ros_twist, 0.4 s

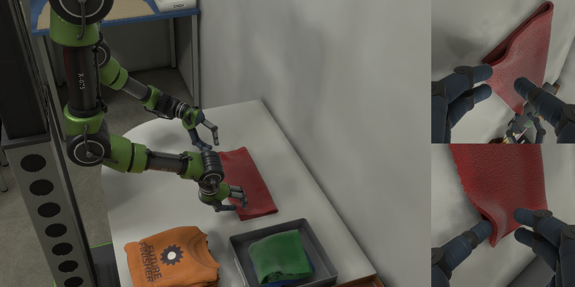R 430 -202 47, 67 8 -74, 74 -17 65, 22, tips 0 -20 146, 12 19 146, -12 19 147. L 438 92 52, 42 -61 -67, 64 -32 70, 22, tips 0 20 146, 12 -19 147, -12 -19 147. Base. Camera 62 -1128 1152, 23 72 -65, 95 -30 0

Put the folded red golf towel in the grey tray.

right_twist: {linear: {x: -0.035, y: 0.007, z: 0.056}, angular: {x: 0.00, y: 0.00, z: 0.00}}
right_gripper: {position: 0.032}
right_thumb: {thumb_x: 0.000, thumb_y: -0.010, thumb_z: 0.000}
right_index: {index_x: 0.000, index_y: 0.010, index_z: 0.000}
right_middle: {middle_x: 0.000, middle_y: 0.008, middle_z: 0.000}
left_twist: {linear: {x: -0.028, y: 0.028, z: 0.052}, angular: {x: 0.00, y: 0.00, z: 0.00}}
left_gripper: {position: 0.031}
left_thumb: {thumb_x: 0.000, thumb_y: 0.010, thumb_z: 0.000}
left_index: {index_x: 0.000, index_y: -0.010, index_z: 0.000}
left_middle: {middle_x: 0.000, middle_y: -0.009, middle_z: 0.000}
cmd_vel: {linear: {x: 0.000, y: 0.000}, angular: {z: 0.000}}
